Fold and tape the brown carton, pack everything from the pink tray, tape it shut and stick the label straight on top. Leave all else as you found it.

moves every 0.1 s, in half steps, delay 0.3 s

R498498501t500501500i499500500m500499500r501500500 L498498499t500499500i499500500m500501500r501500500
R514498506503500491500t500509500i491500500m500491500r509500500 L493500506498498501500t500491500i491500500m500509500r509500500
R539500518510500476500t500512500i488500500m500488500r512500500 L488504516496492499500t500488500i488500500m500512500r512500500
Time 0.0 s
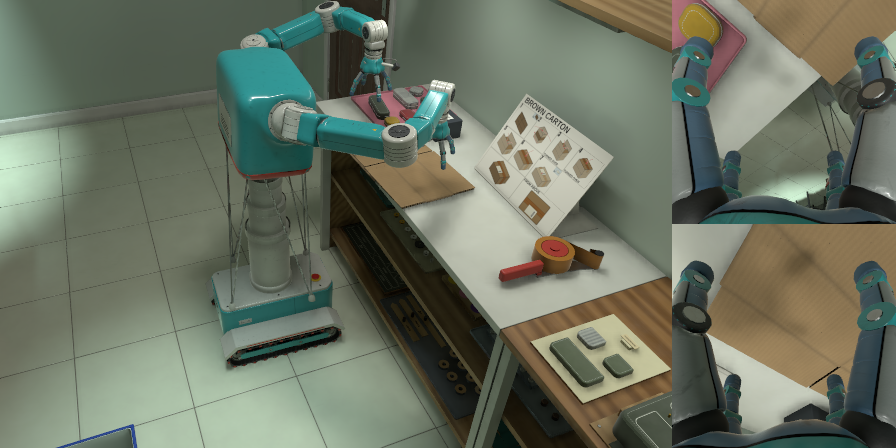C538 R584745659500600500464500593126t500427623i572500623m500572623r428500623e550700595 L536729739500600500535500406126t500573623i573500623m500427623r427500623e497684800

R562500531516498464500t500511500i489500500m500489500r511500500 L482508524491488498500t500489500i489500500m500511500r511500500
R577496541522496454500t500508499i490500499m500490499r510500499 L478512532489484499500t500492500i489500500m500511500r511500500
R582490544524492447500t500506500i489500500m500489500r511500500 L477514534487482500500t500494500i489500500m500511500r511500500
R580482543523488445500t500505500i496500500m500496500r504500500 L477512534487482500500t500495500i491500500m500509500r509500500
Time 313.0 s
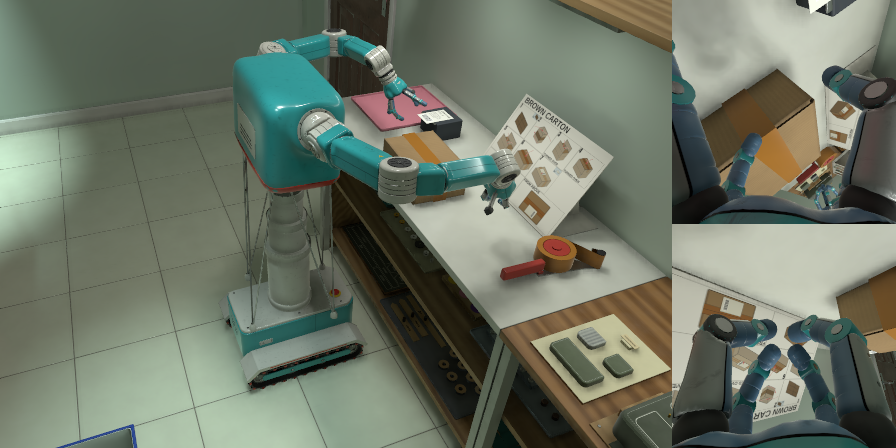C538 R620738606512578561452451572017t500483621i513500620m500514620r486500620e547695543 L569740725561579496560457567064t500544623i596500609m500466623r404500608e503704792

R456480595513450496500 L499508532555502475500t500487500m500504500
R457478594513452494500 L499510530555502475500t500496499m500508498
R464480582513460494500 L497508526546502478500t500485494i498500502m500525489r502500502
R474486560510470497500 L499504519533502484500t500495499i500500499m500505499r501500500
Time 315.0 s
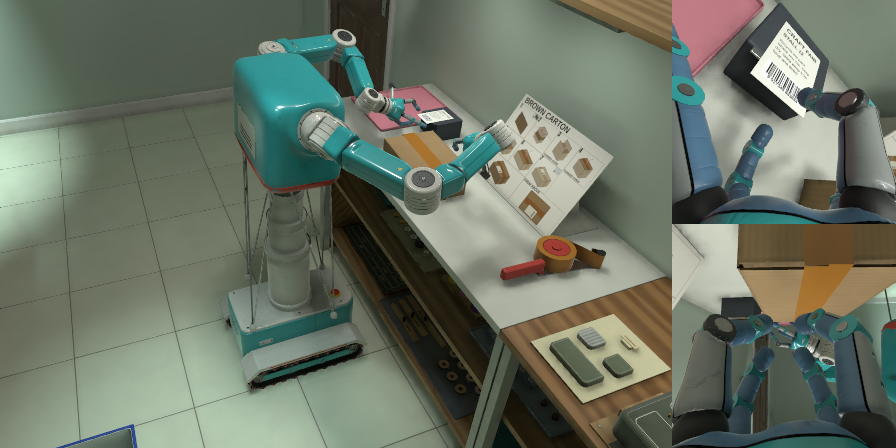C538 R604731641476567570418447522029t500479623i521500623m500521623r479500623e563710557 L580755742584542535539409517034t500524623i592500612m500477623r406500610e508707786

L521502508
L514498504
L505496503
hold
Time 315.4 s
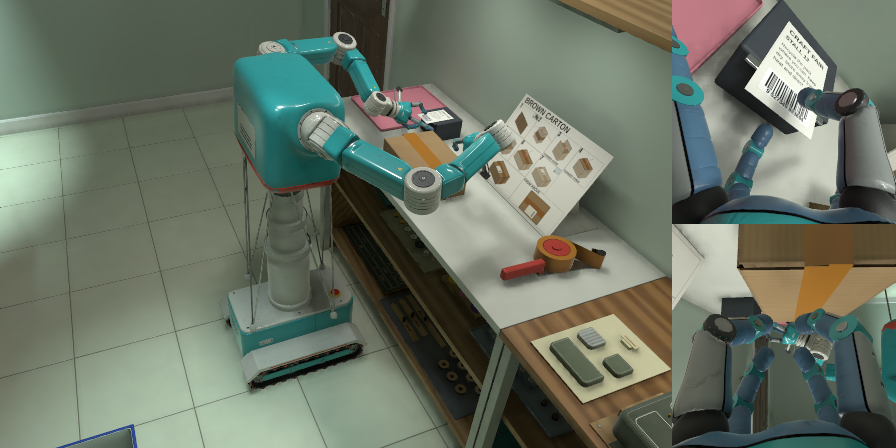C538 R604731641476567570418447522029t500479623i521500623m500521623r479500623e563710557 L587758744584542535539409516034t500524623i592500612m500477623r406500610e509709785

hold
Lt500499500m500501500r498500498
Lt500495500m500505500
hold
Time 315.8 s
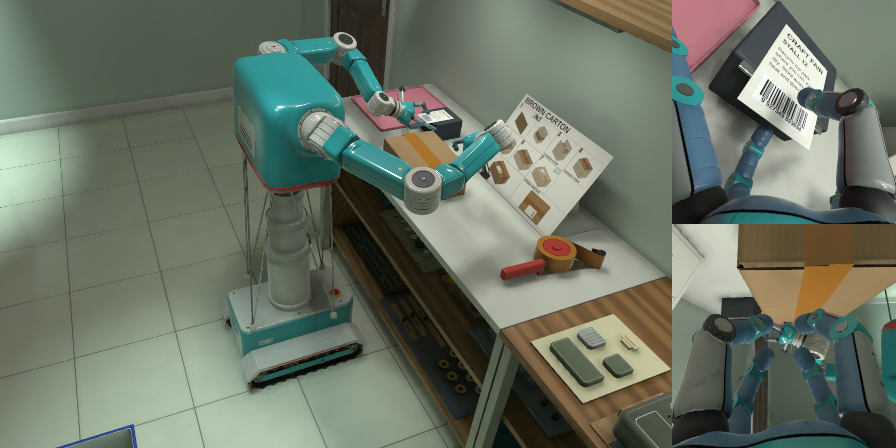C538 R604731641476567570418447522029t500479623i521500623m500521623r479500623e563710557 L587758745584542535539409517034t500524623i592500612m500477623r406500610e509709785

Lt500495500m500505500
Lt500495500m500505500
Lt500495500m500505500
Lt500495500m500505500
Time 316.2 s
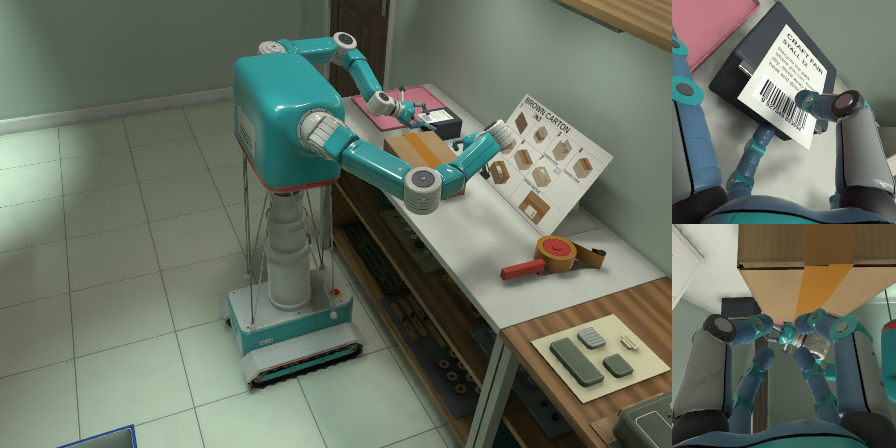C538 R604731641476567570418447522029t500479623i521500623m500521623r479500623e563710557 L587757745584542535539409517026t500520623i592500612m500480623r406500611e509709785

Lt500495500m500505500
Lt500495500m500505500
Lt500495500m500505500
Lt500495500m500506500
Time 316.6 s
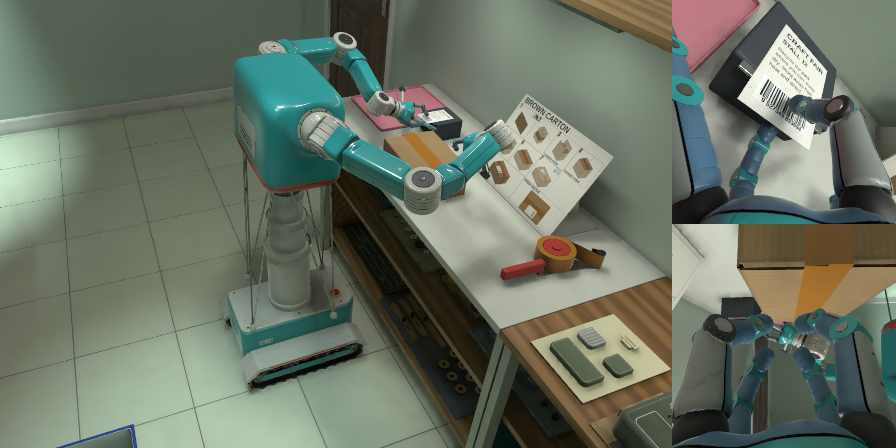C538 R604731641476567570418447522029t500479623i521500623m500521623r479500623e563710557 L587757745584542535539409517014t500513623i592500612m500486623r406500611e509709785

Lt500495500m500506500
Lt500494500m500506500
Lt500498499m500504498
Lt500493495i503500498m500511493r499500499
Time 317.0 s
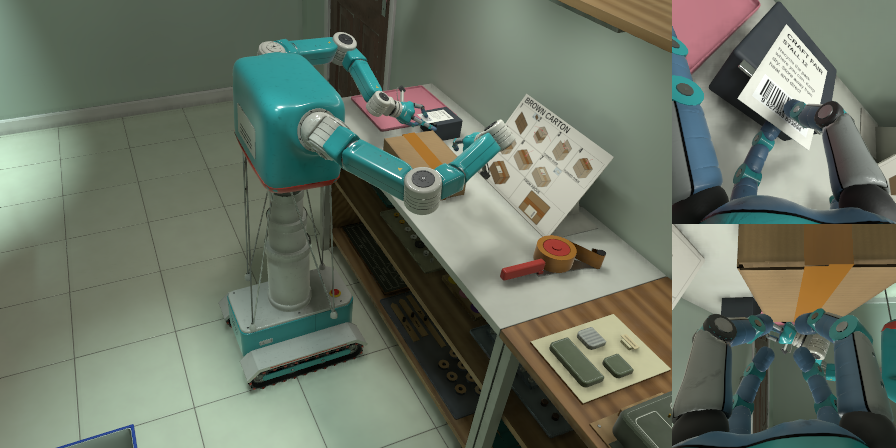C538 R604731641476567570418447522029t500479623i521500623m500521623r479500623e563710557 L587757745584542535539409517002t500507624i592500612m500492624r406500611e509709785

L500492500t500488492i499500500m500518488r502500501
L499480498t500486491i497500503m500520486r504500504
L500470500i495500504m500519487r505500504
L502464501i495500504r504500503
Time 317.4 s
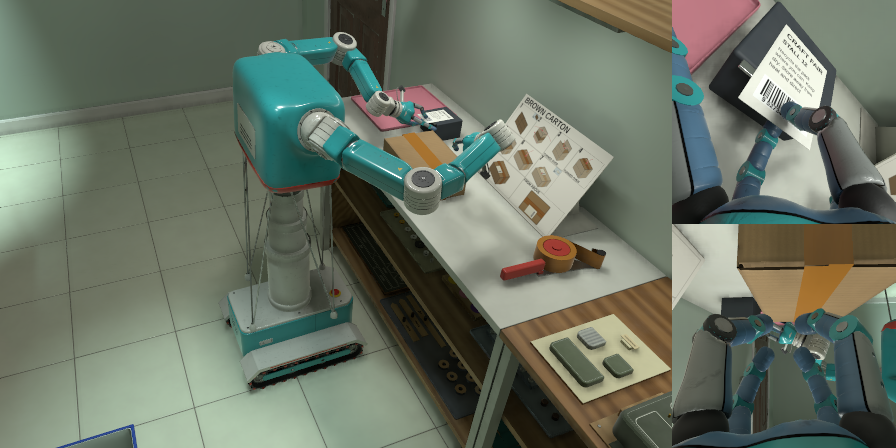C538 R604731641476567570418447522029t500479623i521500623m500521623r479500623e563710557 L588757745584542535539409517000t500505623i593500612m500494623r408500612e509708785

L504460501i494500504m500517488r504500503e501470502
L507458502i495500503m500517489
L507458502i496500503
L502460501i495500503
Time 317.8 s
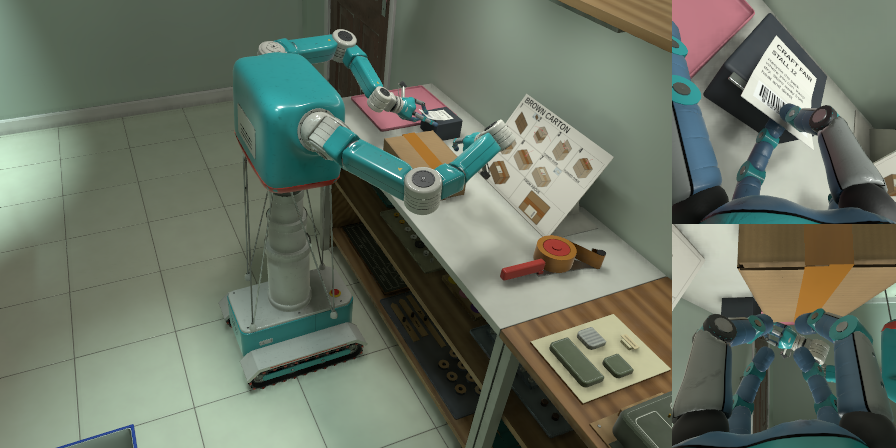C538 R604731641476567570418447522029t500479623i521500623m500521623r479500623e563710557 L588750745584542535539409516000t500504623i587500616m500496622r413500616e509704786

L498460501
L496460499i499500500
L493458498i499500500r501500500
L490458495i498500501
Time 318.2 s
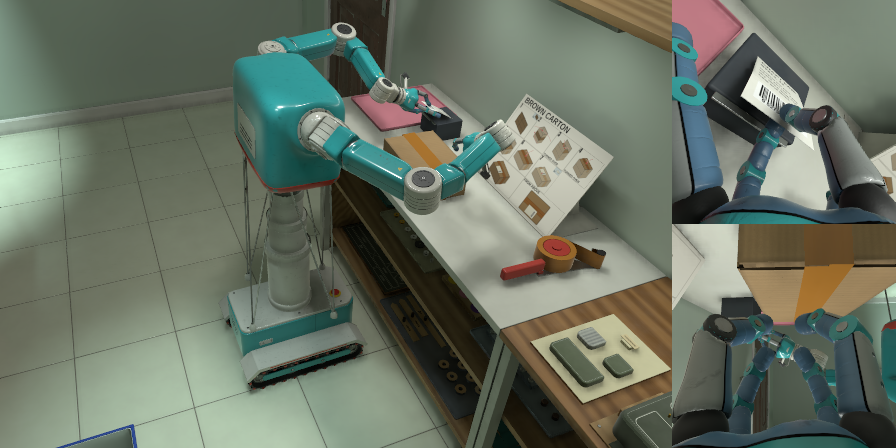C538 R604731641476567570418447522029t500479623i521500623m500521623r479500623e563710557 L590743745584542535539409516000t500504623i582500619m500496622r415500617e508698786

L490466495i496500502
L491474497r504500502
L493484498r506500503
hold
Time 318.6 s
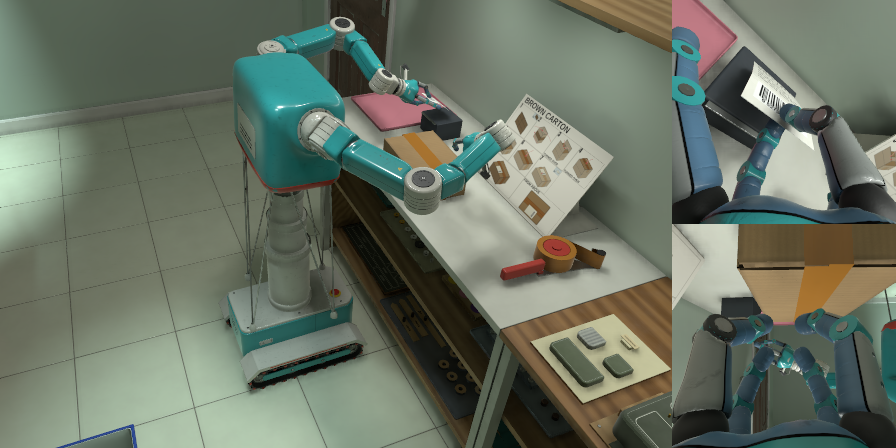C538 R604731641476567570418447522029t500479623i521500623m500521623r479500623e563710557 L588735745584542535539409516000t500504623i580500620m500496622r416500618e507693787

Li498500501r505500502
hold
hold
L498496494500506500500
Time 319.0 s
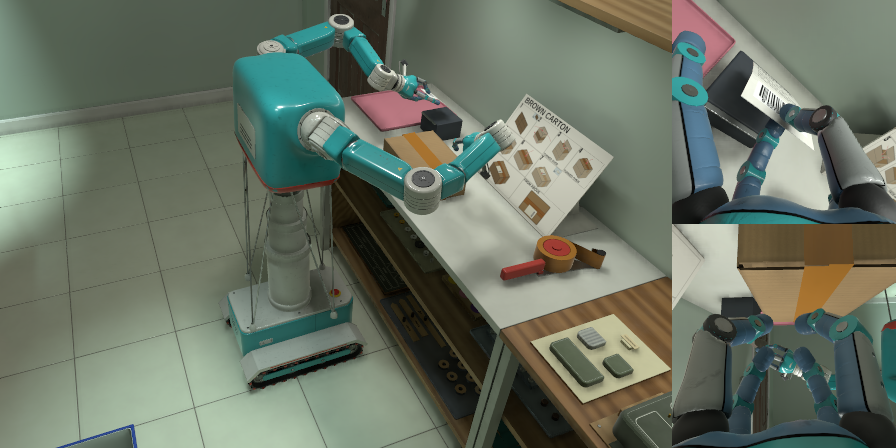C538 R604731641476567570418447522029t500479623i521500623m500521623r479500623e563710557 L587732745584542535539409516000t500504623i577500621m500496622r422500621e507692787

L496492487500516500500
L494486481500524500500
L494482475500532500500
L493482471501536502500
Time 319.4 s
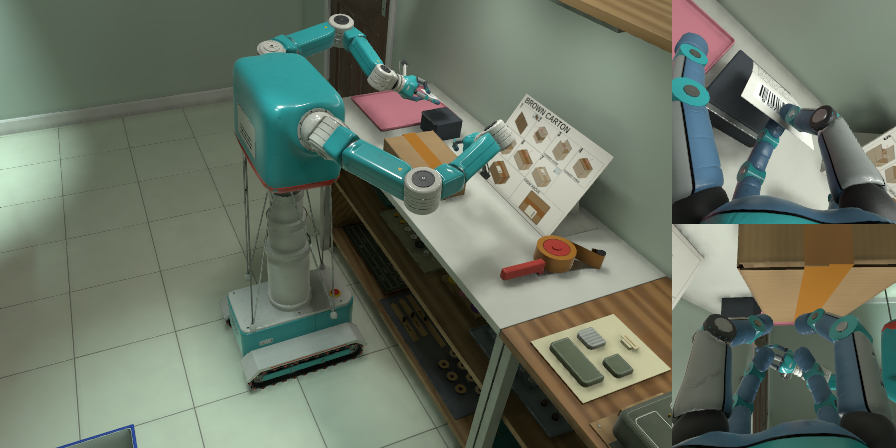C538 R604731641476567570418447522029t500479623i521500623m500521623r479500623e563710557 L587732744585542532540409515000t500504623i576500622m500496622r424500621e506692788

L493482471501536502500
L494482473500534500500
L496484472500534500500
L495484470501536502500
